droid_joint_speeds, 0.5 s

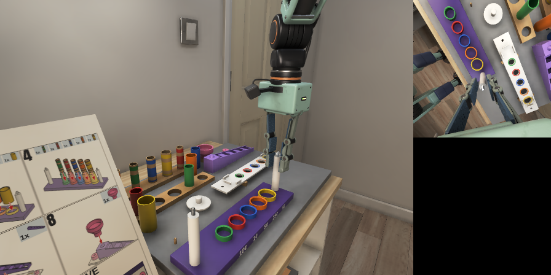R joints -40 31 -61 124 38 47 55, 408 -74 117, 0 1 -100, 98 -19 -1, 26. Torso joints 341. Base. Camera 193 414 345, 64 -70 -32, -74 -67 -1

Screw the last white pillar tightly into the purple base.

[0.35, -0.23, 0.47, 0.00, -0.39, -0.16, -1.77, 0.81, -0.001, 0.000, 0.000, 0.000]
